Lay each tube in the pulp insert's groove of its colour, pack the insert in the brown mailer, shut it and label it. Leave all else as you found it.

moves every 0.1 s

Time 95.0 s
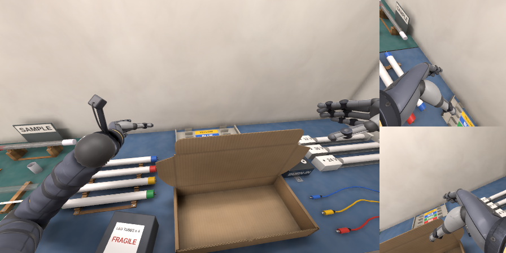C538 R584550317423549541543491590096t515488623i521606624m504606625r487607622l472604602e634588225 L454578353553536577585476453096t515512623i521394624m504394625r487393622l472396602e394608284 E509537

hold
R500499500 L500499500
R500496500e500496500 L500496500e500496500
R500492500e500492500 L500492500e500492500
R500488500e500488500 L500488500e500488499
R500485499e500485500 L500485500e500485499
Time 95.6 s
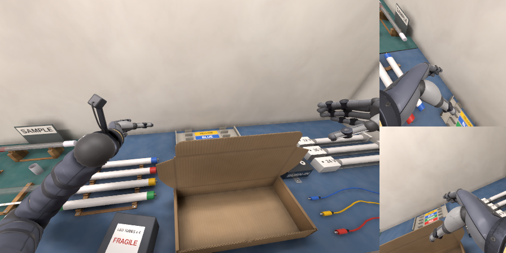C538 R584549317423549541543491590096t515488623i521606624m504606625r487607622l472604602e634588225 L454578353553536577585476453096t515512623i521394624m504394625r487393622l472396602e394608284 E509537

R500481500e500482500 L500482500e500481499
R500478500e500478500 L500478499e500479501
R500475500e502474500 L500475499e501477503
R500474500e502474500 L500474500e502478504
R500476500e501476501 L500476500e501478502
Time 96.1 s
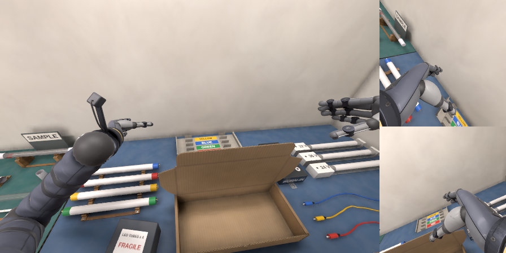C538 R584548317423549541543491590096t515488623i521606624m504606625r487607622l472604602e635586225 L454577353553536577585476453096t515512623i521394624m504394625r487393622l472396602e395607285 E509537

R500478500e500479500 L500478500e500478500
R499480500e499480500 L500479500e499479499
R499479499e500480500 L500479500e500479499
R500479500e500479500 L500479500e500479500
R500478500e500478500 L500478500e500479501
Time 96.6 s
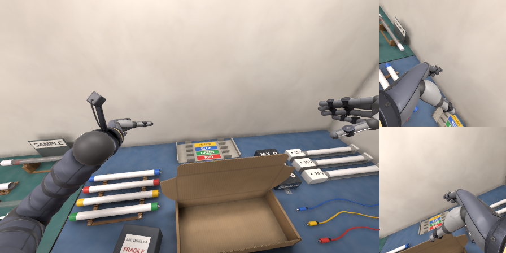C538 R584548317423549541543491590096t515488623i521606624m504606625r487607622l472604602e635586225 L455577353553536577585476453096t515512623i521394624m504394625r487393622l472396602e395607285 E509537

R500479500e500479500 L500479500e500479500
R500478500e500479500 L500479500e500479500
R500479500e500479500 L500479500e500479499
R500478500e500478500 L500478500e500478500
R500479500e500479500 L500479500e499478499
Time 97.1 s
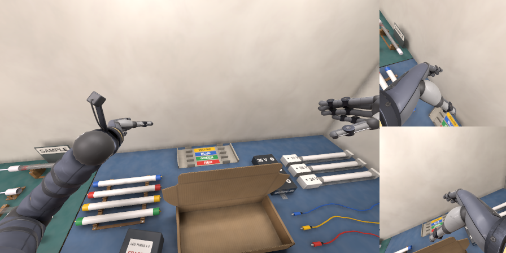C538 R584548317423549541543491590096t515488623i521606624m504606625r487607622l472604602e635586225 L455577353553536577585476453096t515512623i521394624m504394625r487393622l472396602e395607285 E509537

R500478500e500478500 L500478500e500478500
R500479500e500479500 L500479500e500479499
R500478499e500478500 L500478500e500479500
R500479499e500479500 L499479500e499479500
R500480500e500480500 L499479500e500480500
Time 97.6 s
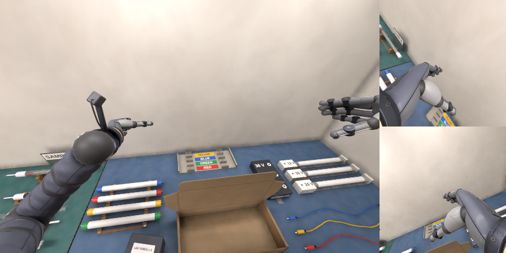C538 R584548317423549541543491590096t515488623i521606624m504606625r487607622l472604602e635586225 L454576353553536577585476453096t515512623i521394624m504394625r487393622l472396602e395607285 E509537

R500481500e499481500 L500481500e500480499
R500479500e500480500 L500480500e500479499
R500478500e500479500 L500479499e500479500
R500478500e500478500 L500478499e500479501
R500479500e500479500 L500479500e500479500
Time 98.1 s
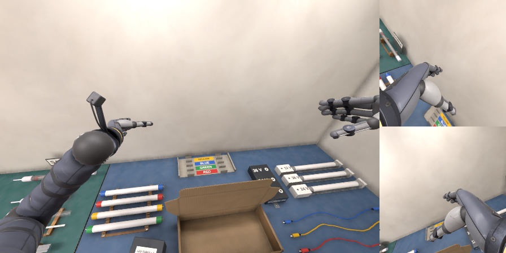C538 R584548317423549541543491590096t515488623i521606624m504606625r487607622l472604602e635586225 L454576353553536577585476453096t515512623i521394624m504394625r487393622l472396602e395607285 E509537

R500480500e500480500 L500480500e500479499
R500480500e500480500 L500480500e500479500
R500479500e500480500 L500479500e500480501
R500480500e500480500 L500479500e500480500
R500480500e499480500 L500480500e500480499
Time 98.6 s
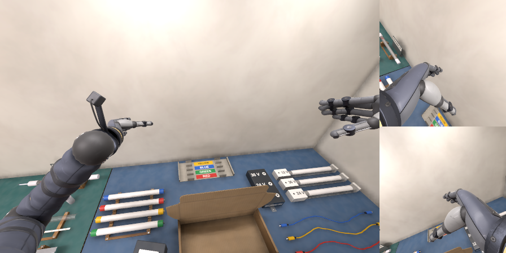C538 R584548317423549541543491590096t515488623i521606624m504606625r487607622l472604602e635586225 L454576353553536577585476453096t515512623i521394624m504394625r487393622l472396602e395607285 E509537

R499479500e500480500 L500480500e500479499
R499480499e499480500 L500480500e499479499
R500483499e498483500 L500482500e498480497
R500487500e498487500 L500486500e498483495
R500490500e499491500 L500491500e499489497
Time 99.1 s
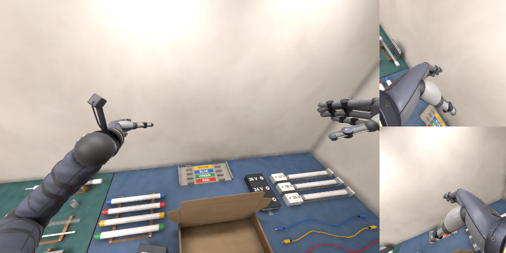C538 R584550317423549541543491590096t515488623i521606624m504606625r487607622l472604602e634588225 L454578353553536577585476453096t515512623i521394624m504394625r487393622l472396602e394608284 E509537

R500494500 L500495500e499494499
hold
hold
hold
hold
E497505
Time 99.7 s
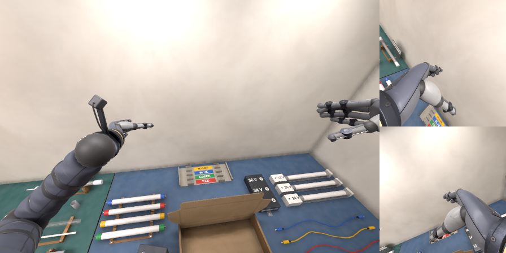C538 R584550317423549541543491590096t515488623i521606624m504606625r487607622l472604602e634588225 L454578353553536577585476453096t515512623i521394624m504394625r487393622l472396602e394608284 E509537

E488525
E475551
E467569
E468566
E479544
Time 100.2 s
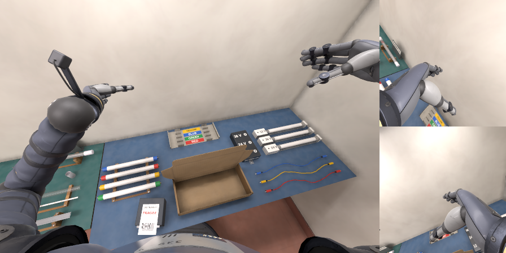C553 R572544330418549531531491595096t515488623i521606624m504606625r487607622l472604602e633582244 L439573349542536583590476464096t515512623i521394624m504394625r487393622l472396602e388602272 E501553

hold
hold
hold
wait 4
L500501500500500501500
L501503502500501503500
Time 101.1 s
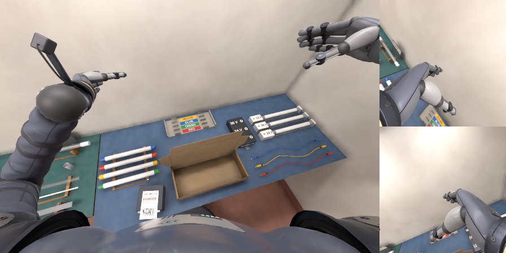C556 R569543332418549529528491595096t515488623i521606624m504606625r487607622l472604602e633581248 L436572348540536584591477466096t515512623i521394624m504394625r487393622l472396602e387601270 E500556

L502506504500502506500e494494498
L503509505501503509500e490490496
L504513506501504512500e488488495
L504518507500505514500e487486494
L503523506500506517500e485483492
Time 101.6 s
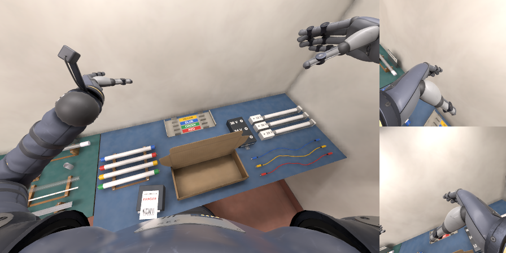C556 R569543332418549529528491595096t515488623i521606624m504606625r487607622l472604602e633581248 L438578351538543582592494461096t515512623i521394624m504394625r487393622l472396602e382596268 E500556

L501528505499507519500e484481491
L499534503498508520500e483479490
L496540500498509521500e484477488
L493544495497510523500e483476485
L489548490495511523500e483474484
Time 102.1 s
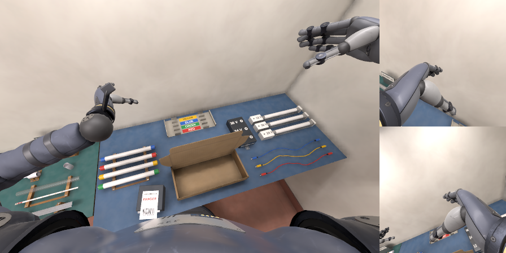C556 R569543332418549529528491595096t515488623i521606624m504606625r487607622l472604602e633581248 L436598351531558575581526447096t515512623i521394624m504394625r487393622l472396602e373585262 E500556

L484551485493512523500e484474483
L480553479491512522500e485474482
L476553474490512521500e487474481
L474551469490512519500e489475480
L473548465489511517500e490476481
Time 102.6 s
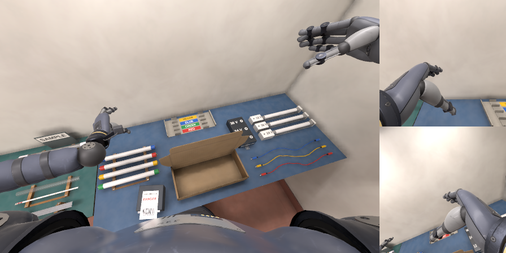C556 R569543332418549529528491595096t515488623i521606624m504606625r487607622l472604602e633581248 L425627339518579559552544426096t515512623i521394624m504394625r487393622l472396602e366572252 E500556

L473543463488510515500e493478484
L474538463489509513500e493479484
L476532465490508510500
L480525469491506508500
L485518474492505506500
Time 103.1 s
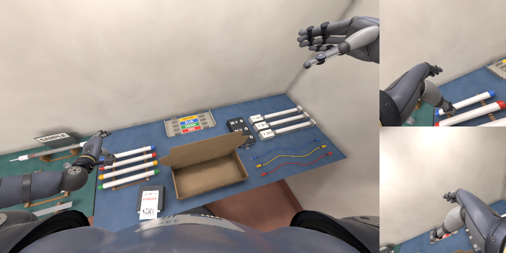C556 R569543332418549529528491595096t515488623i521606624m504606625r487607622l472604602e633581248 L411646320507591541530538412096t515512623i521394624m504394625r487393622l472396602e363562244 E500556

L490512482495503504500
L494507490497502503500
hold
L500500500500500500500
hold
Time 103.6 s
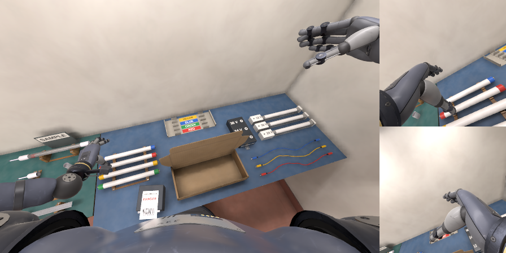C556 R569543332418549529528491595096t515488623i521606624m504606625r487607622l472604602e633581248 L408650315504593536525534409096t515512623i521394624m504394625r487393622l472396602e362560242 E500556

hold
hold
R498500500499499502500
R493499500498498506500
R487497499495497511500
R481495498493495515500e500499503
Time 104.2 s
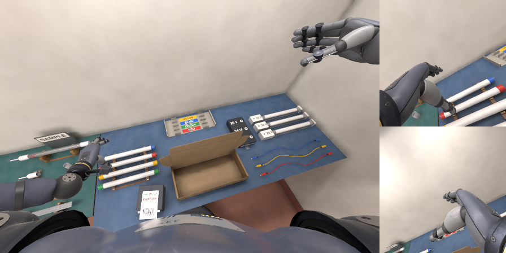C556 R565542332412540524526499597096t515488623i521606624m504606625r487607622l472604602e633582249 L408650315504593536525534409096t515512623i521394624m504394625r487393622l472396602e362560242 E500556

R476494498490493520500e500499504
R473491497486492526500e499500506
R472488497482491530500e498501509
R472486497477490534500e497501511
R472484499472489537500e497501511
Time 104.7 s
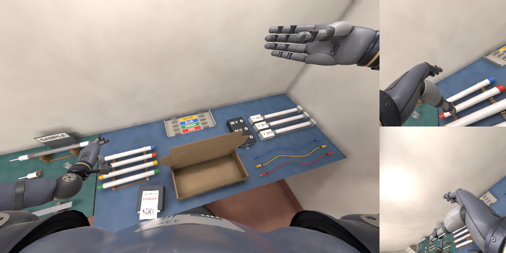C556 R550534329400493503500538593096t515488623i521606624m504606625r487607622l472604602e632581253 L408650315504593536525534409096t515512623i521394624m504394625r487393622l472396602e362560242 E500556

R475482501467488540500e497500512
R478482505462488541500e496499514
R482484511457488542500e496499514
R486488518452488542500e496498514
R490495525447487542500e496496515
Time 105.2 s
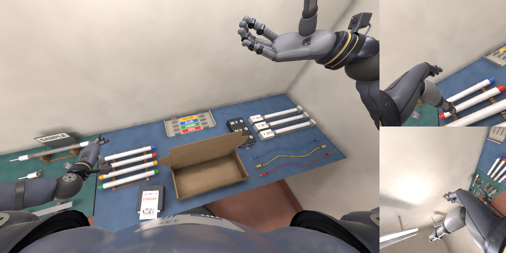C556 R541524336432429518438568539096t515488623i521606624m504606625r487607622l472604602e630581260 L408650315504593537525534410096t515512623i521394624m504394625r487393622l472396602e362560242 E500556

R491504532443487541500e496495516
R492515537439488540500e496496515
R492527540437490539500e496495514
R491539540436492537500
R489550537436493535500
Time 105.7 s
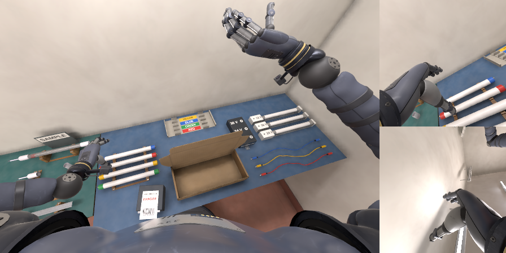C556 R538538359473456586404507473096t515488623i521606624m504606625r487607622l472604602e628578269 L408650315504593537525534410096t515512623i521394624m504394625r487393622l472396602e362560242 E500556

R489559532436496533500
R490566525437500531500
R491570517438503528500
R493572509441506526500
R496570502445509523500e497491510
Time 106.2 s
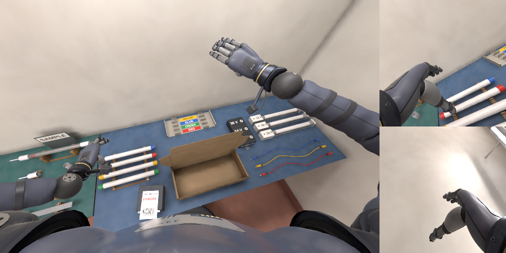C556 R534578369477548584421440513096t515488623i521606624m504606625r487607622l472604602e626574275 L408650315504593537525534410096t515512623i521394624m504394625r487393622l472396602e362560242 E500556

R498568495449511519500e498490509
R501561490454513516500e498489508
R502555487459515513500e499489507
R504547485464515510500e498491507
R506540485469513507500e499492505
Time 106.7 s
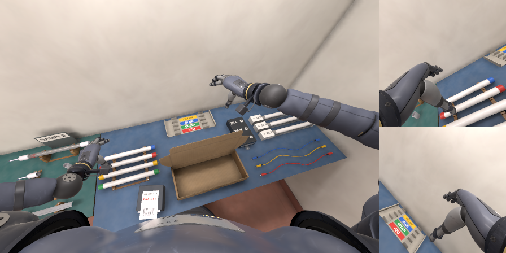C556 R534610361473590535448456573096t515488623i521606624m504606625r487607622l472604602e625569279 L408650315504593536525534409096t515512623i521394624m504394625r487393622l472396602e362560242 E500556

R506532486475512505500e499494504
R505524488481510504500e499496503
R504517491487507502500e499498502
R503510495492504501500e499498502
R501504498e499497502
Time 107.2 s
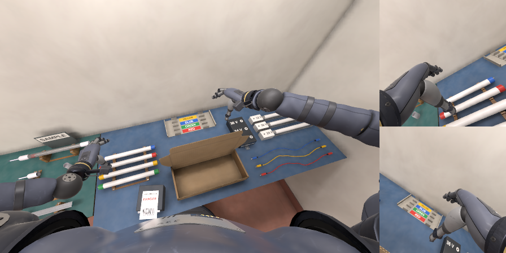C556 R536620356471595514461475589096t515488623i521606624m504606625r487607622l472604602e624567281 L408650315504593537525534410096t515512623i521394624m504394625r487393622l472396602e362560242 E500556

R500501499499501500500e499500501
hold
hold
hold
B502500494
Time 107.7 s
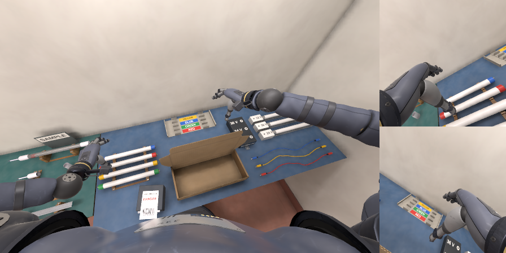C556 R537620356471595513462476589096t515488623i521606624m504606625r487607622l472604602e624567281 L408650315504593537525534410096t515512623i521394624m504394625r487393622l472396602e362560242 E500556

B505500481
L500500501 B509500465
R502501502 B512499450
R503501502 L502500503 B515499439
B517499432
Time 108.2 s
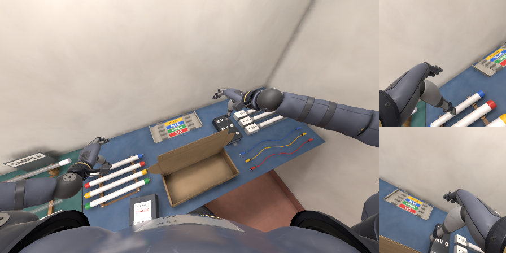C556 R537620356472595513462476589096t515488623i521606624m504606625r487607622l472604602e623567283 L408650315505593537525534410096t515512623i521394624m504394625r487393622l472396602e362560238 E500556

R502500500 B518499429
B518499428
B517499432
B516499440
B513499451
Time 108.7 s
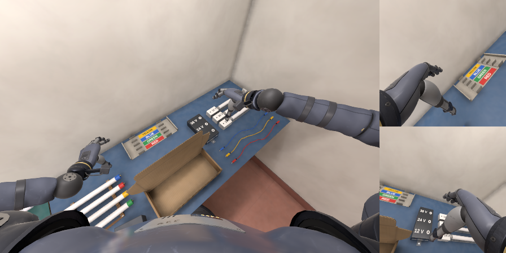C556 R537620356471595513462476589096t515488623i521606624m504606625r487607622l472604602e623567282 L408650315504593536525534409096t515512623i521394624m504394625r487393622l472396602e362560239 E500556

B509500465
R498499498 B505500480
L499499497 B503500496
R497499498 L498499497 B503500513
B507500531
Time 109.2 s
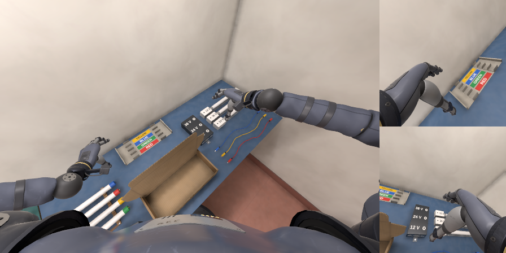C556 R536620356471595514462476589096t515488623i521606624m504606625r487607622l472604602e625567280 L408650315504593537525534410096t515512623i521394624m504394625r487393622l472396602e362560244 E500556

R498500502 L498501500 B511500546
R498501503 B515501558
R498501503 B517501566
R498500501500499500500 L499500500 B518501571
B518501572
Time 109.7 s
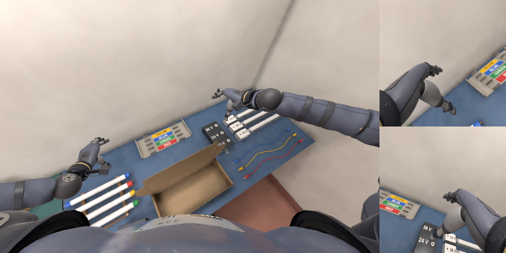C556 R536620356471595513461476589096t515488623i521606624m504606625r487607622l472604602e626567276 L408650314504593536525534409096t515512623i521394624m504394625r487393622l472396602e363560244 E500556

L499500498 B517501570
B516501563
B514501552
L501499500 B510500539
R502500499 B506500524
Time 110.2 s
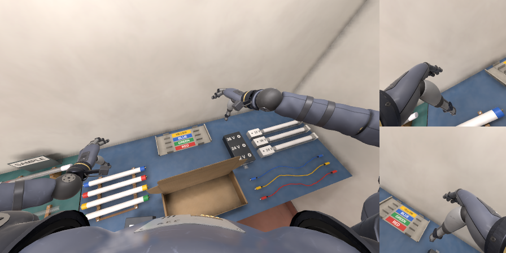C556 R536620356471595513461476589096t515488623i521606624m504606625r487607622l472604602e625567279 L408650314505593536525534409096t515512623i521394624m504394625r487393622l472396602e363559242 E500556

L502499499
R503499497500501500500 L502499499
hold
hold
L500500501
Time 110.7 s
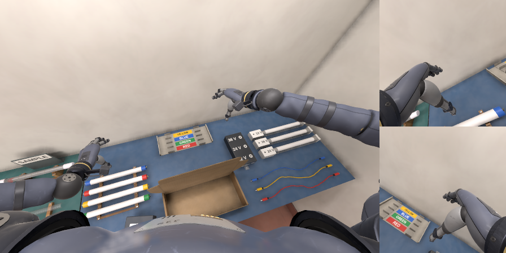C556 R537620356471595513462476589096t515488623i521606624m504606625r487607622l472604602e624567281 L408650315504593537525534410096t515512623i521394624m504394625r487393622l472396602e362560242 E500556

hold
hold
hold
hold
hold
